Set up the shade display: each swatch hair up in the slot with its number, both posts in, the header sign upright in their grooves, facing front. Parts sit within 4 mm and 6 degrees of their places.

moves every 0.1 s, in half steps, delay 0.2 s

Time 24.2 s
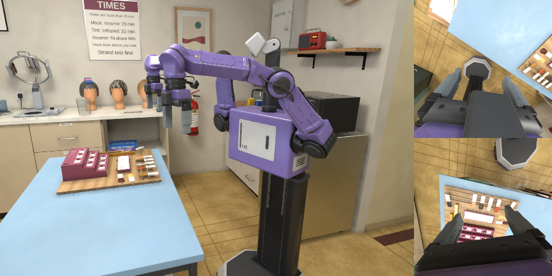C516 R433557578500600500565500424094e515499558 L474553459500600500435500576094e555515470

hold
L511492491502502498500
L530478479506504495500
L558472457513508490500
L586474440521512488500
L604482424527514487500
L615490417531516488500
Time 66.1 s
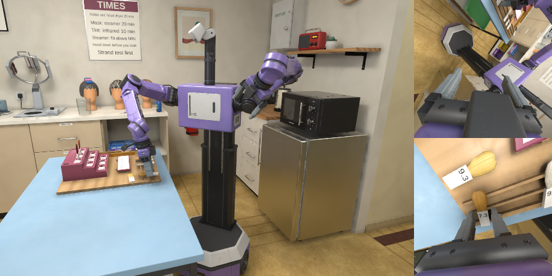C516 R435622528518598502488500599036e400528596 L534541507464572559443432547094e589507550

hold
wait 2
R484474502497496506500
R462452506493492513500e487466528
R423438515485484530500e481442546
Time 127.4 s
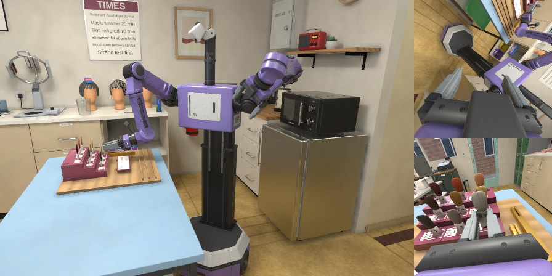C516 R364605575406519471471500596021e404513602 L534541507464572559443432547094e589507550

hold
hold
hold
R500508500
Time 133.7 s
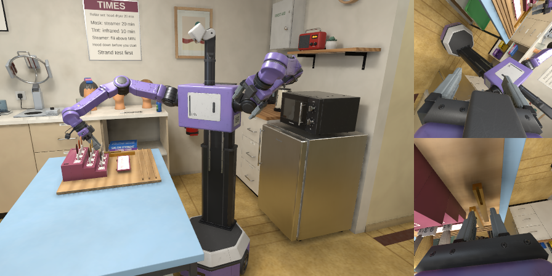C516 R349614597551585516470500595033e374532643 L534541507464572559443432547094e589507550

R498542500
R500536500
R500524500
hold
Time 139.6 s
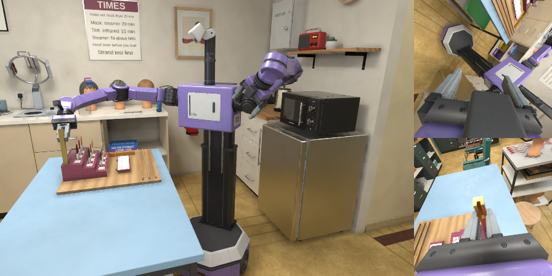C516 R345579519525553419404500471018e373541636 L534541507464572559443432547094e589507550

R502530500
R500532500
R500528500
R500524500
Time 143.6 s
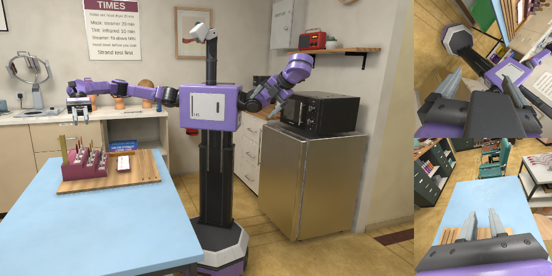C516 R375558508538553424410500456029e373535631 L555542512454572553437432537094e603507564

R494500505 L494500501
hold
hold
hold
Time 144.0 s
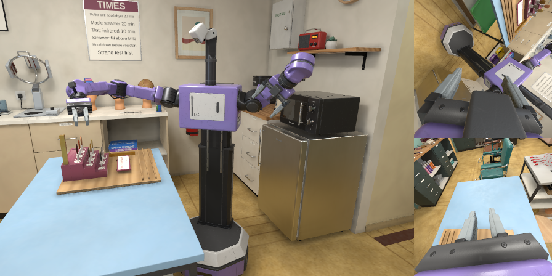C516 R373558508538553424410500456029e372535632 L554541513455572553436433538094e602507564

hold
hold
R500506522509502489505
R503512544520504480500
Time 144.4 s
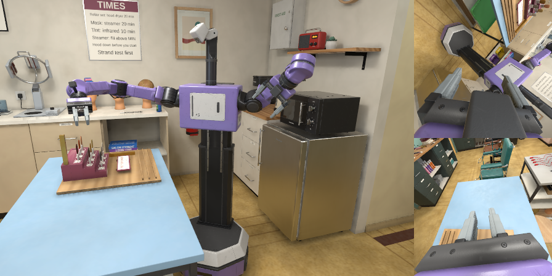C516 R373558508538553424410500456029e372535632 L554542512455572553437432538094e602507564

R503528576534510466500
R500544603548518460500
R499558617558526461500
R497564619562534465500
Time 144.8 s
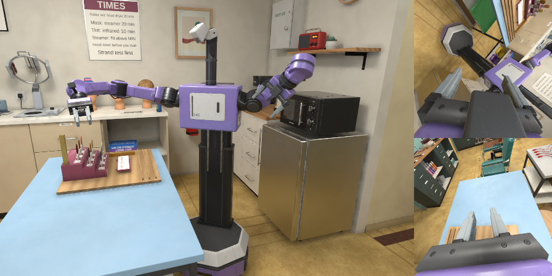C516 R374560515541556428410514459034e372537637 L554542512455572553437432537094e602507564

R499564615565540473500
R498562611566544476500
R500558605566548480500
R500558603566550480500
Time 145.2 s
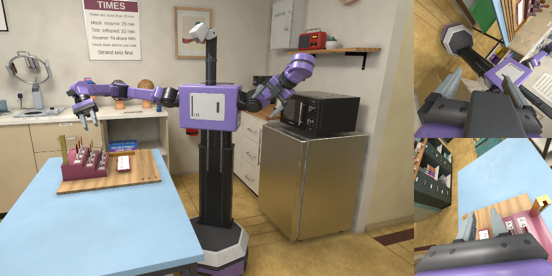C516 R373569532541569441410539483034e371542647 L554541512455572553436432537094e602507564

R499554601566552480500
R501554599566552480500
R503552598564550479500
R505550598564548477500
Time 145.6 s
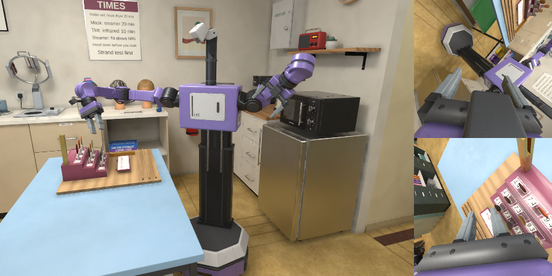C516 R373578547536582456415548520034e372548653 L554542512455572553436432537094e602507564

R507550600566546474500
R509550602565544471500
R510550604567542468500
R512552603566538464500
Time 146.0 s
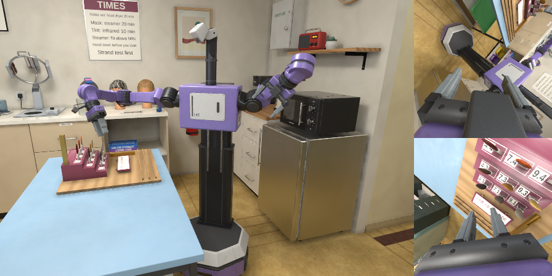C516 R373585562538589475430545555034e372552656 L554542512455572553437432537094e602507564

R514552603566534460500
R516554603568530458500
R518556603568526458500
R517560599570522458500
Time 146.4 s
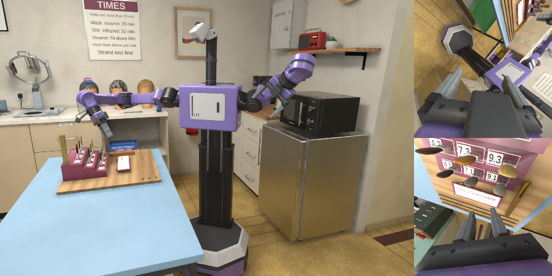C516 R375593577551586495451533580034e373556659 L554542512455572553437432537094e602507564

R516566593566518458500
R515574583560514463500
R511572561543510473500
R506566540526506485500
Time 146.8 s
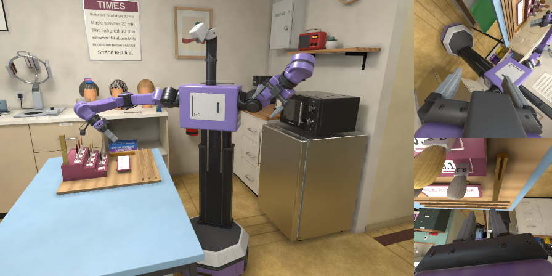C516 R377602592569571516466512593034e373556659 L554542512455572553436432537094e602507564

R502546520
hold
hold
hold
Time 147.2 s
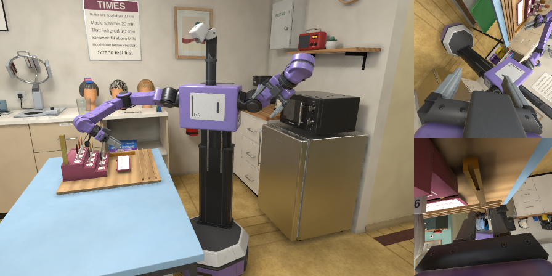C516 R378612598575561524470500595034e373554657 L554542512455572553436432538094e602507564

hold
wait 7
R511496507500498500500
R519494512
R526496513
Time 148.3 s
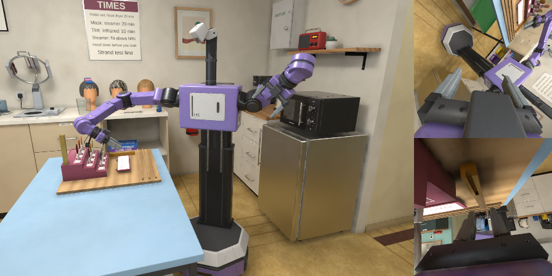C516 R378613598575562524470500595034e373555657 L554542512455572553436432537094e602507564

R524502513500498500500
R517504508500498500500
hold
hold
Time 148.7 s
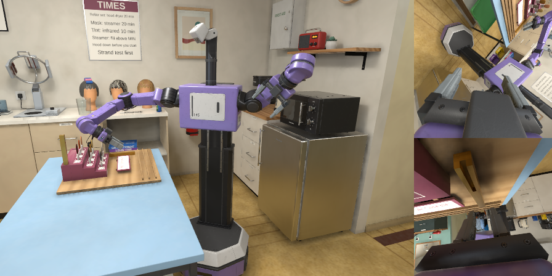C516 R382612600575562524469500595034e374557661 L554541512455572553437432538094e602507564

hold
hold
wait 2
R495504494500502500500
R491510489
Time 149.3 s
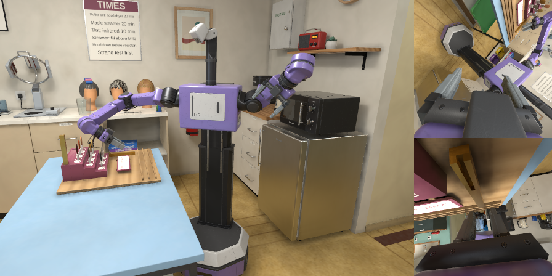C516 R383612600575562525468500595034e374557661 L554542512455572553436432538094e602507564

R487520487
R485528490500502500500
R485534494
R487536495
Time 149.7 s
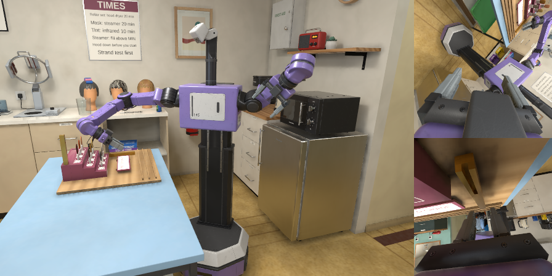C516 R381615599575561524469500595034e373555658 L554542512455572553436432538094e602507564

R490534499
R494530499
hold
R498512500
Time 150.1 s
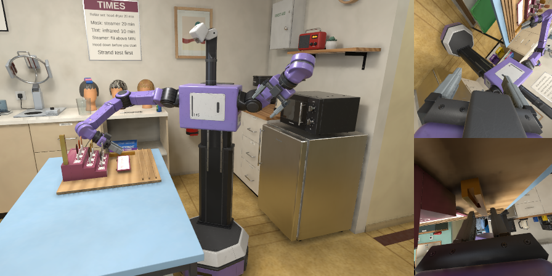C516 R379620598575561524470500595034e372553654 L554542512455572553436432538094e602507564

hold
hold
hold
R500500500500500500466
hold
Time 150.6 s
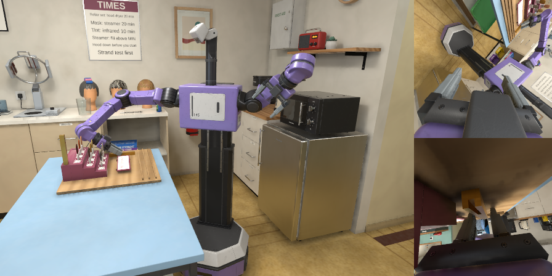C516 R379621598575561524470500595034e372553653 L554542512455572553436432537094e602507564

hold
hold
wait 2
R496470500500502504500
R486438502499506508500
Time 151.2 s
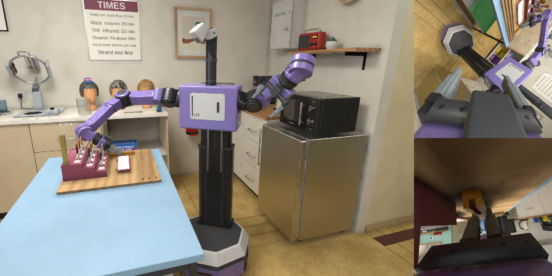C516 R379621598575561524470500595017e372553653 L554542512455572553436432537094e602507564

R464410500495518525500
R442398501490532539500
R422400501490544553500
R409408498489552560500
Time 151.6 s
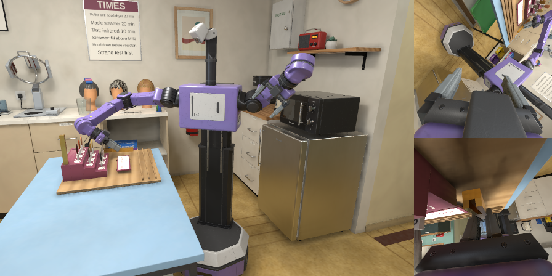C516 R375611598570569517476500597018e374558662 L554542512455572553436432537094e602507564

R403418495491558561500
R400428489493560561500
R400436485497562561500
R403442481501562560500
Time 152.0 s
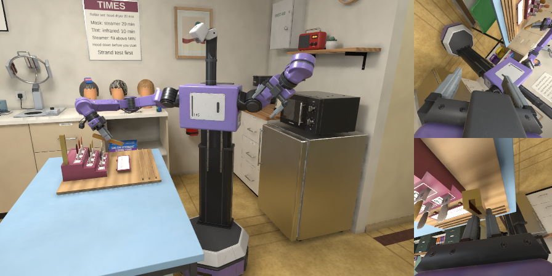C516 R361599597548588496503502600017e378564670 L554542512455572553436432537094e602507564

R405448477507562560500
R411452474511562559500
R414456469517564559500
R420460465522564556500
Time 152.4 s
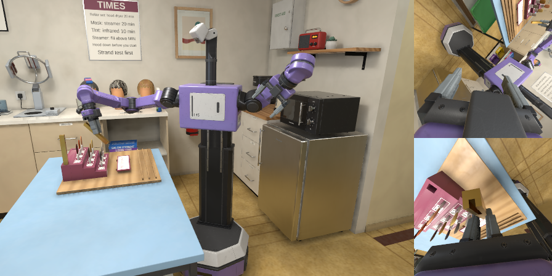C516 R347591594517598488533506594017e378564669 L554541512455572553436432538094e602507564

R427466460528564551500
R434470453531564547500
R444476448537564542500
R451480443540566538500
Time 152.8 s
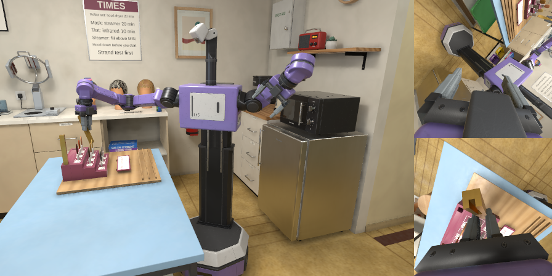C516 R336585589488599500560507579017e374557662 L554541513455572553436433538094e602507564

R463488438546566533500
R472492433549566527500
R484500431553562522500
R494506430552558518500
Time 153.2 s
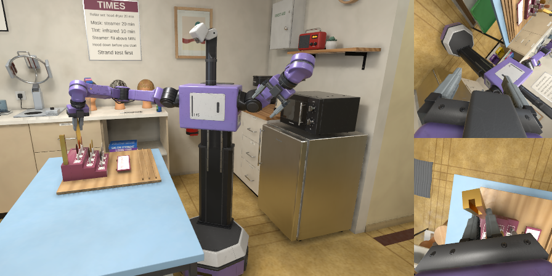C516 R330583581476593528583504556017e371541643 L554541513455572553436433538094e603507564

R503512435542544513500
R508516447529530509500
R508512463517516506500
hold
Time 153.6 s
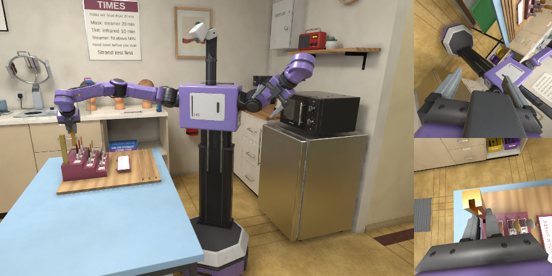C516 R329585571481581555594500533017e377534616 L554542512455572553436433537094e603507564

R503502494
hold
hold
hold
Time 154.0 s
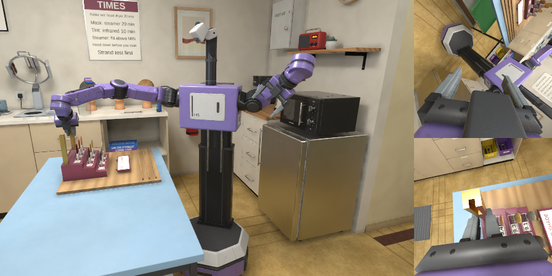C516 R330586569481579559595500530017e379535610 L554541512455572553436433538094e602507564

hold
R500502502
R500506502
R498512502
R500516502500500498500
R500518500
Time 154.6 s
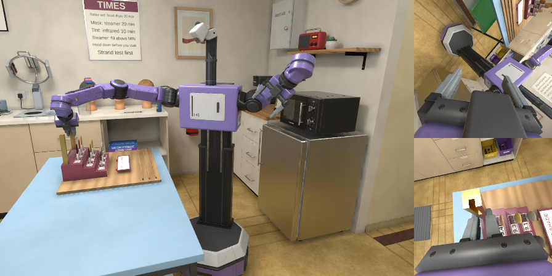C516 R330586569481579559595500530017e378535611 L554542512455572553436432537094e602507564

R500516500
R500512500
hold
hold
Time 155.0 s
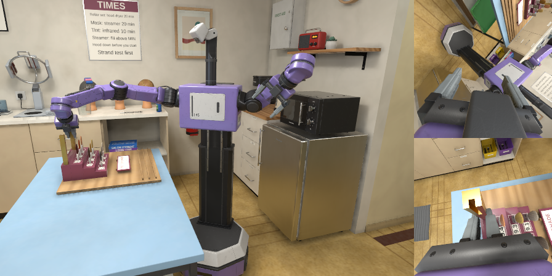C516 R329589569482579559595499530017e378536610 L554542512455572553436432537094e602507564

hold
hold
R502510500
R502520500
R502530500
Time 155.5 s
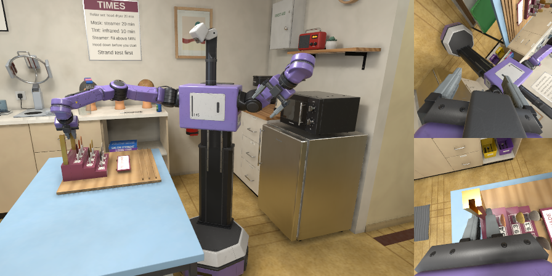C516 R329590569482579558595500530017e378537610 L554542512455572553436432537094e602507564

R500534502
R500530500
R500524500
hold
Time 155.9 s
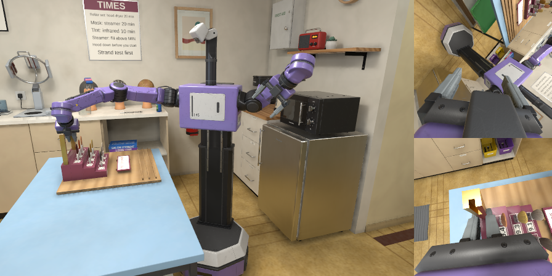C516 R329595569482579559595499530017e378539610 L554542512455572553436432537094e602507564

hold
hold
hold
R500500502500500500512
hold
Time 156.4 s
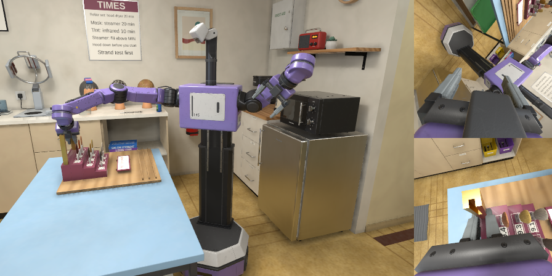C516 R329596569482579559595500530017e378540610 L554542512455572553436432538094e602507564

hold
R500500500
hold
hold
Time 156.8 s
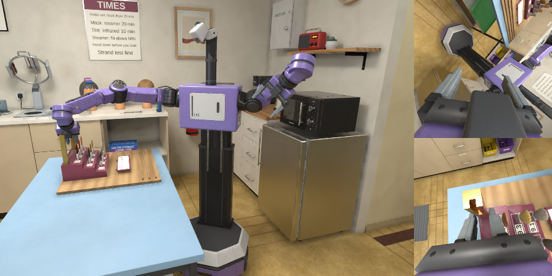C516 R329596569482579559595500530029e378540610 L554542512455572553436432537094e602507564

hold
R505474487
R511448473498500502500
R525420453494494505500
R544408441489488511500
R575426435487480513500
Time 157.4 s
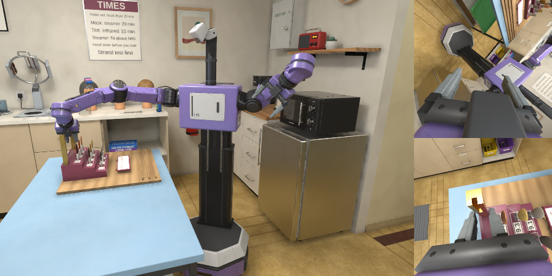C516 R331591566481579558595500530029e379537608 L554541512455572553436433538094e602507564

R602454440487478513500e497468525
R624490456491476509500e491486527
R636516471494480503500e489502525
R643540486491484493500
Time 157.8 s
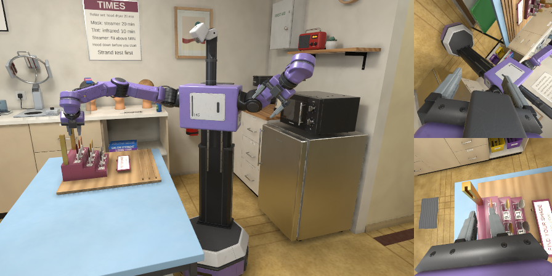C516 R343582557470581550591509540029e379532610 L554542512455572553437432537094e602507564

R644554496486492485500
R646570506475500475500
R644578510462508470500
R636586513450514465500
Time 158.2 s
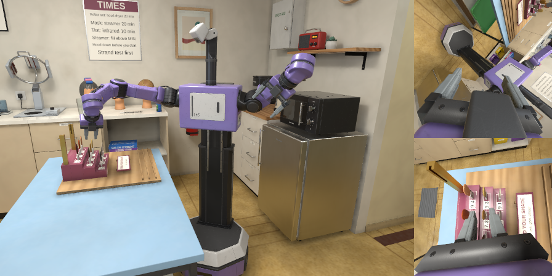C516 R365589555470585543589508546029e377535615 L554542512455572553437432537094e602507564

R628588514439520463500
R614588513435524463500
R600588513438524467500
R576578512455520475500
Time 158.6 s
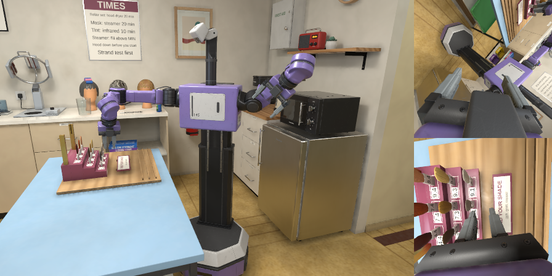C516 R384602557488597520592504538029e372548628 L554542512455572553437432537094e602507564

R551566508472512483500
R529544505
hold
R504512502
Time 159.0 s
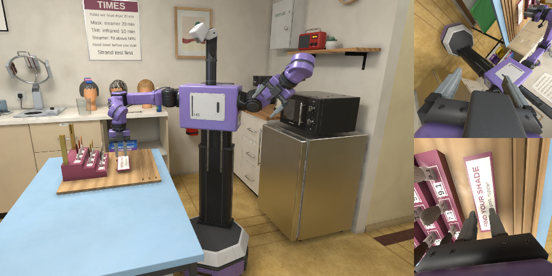C516 R394612558499600501595501530029e371552638 L554541513455572553437432538094e602507564

hold
hold
hold
hold
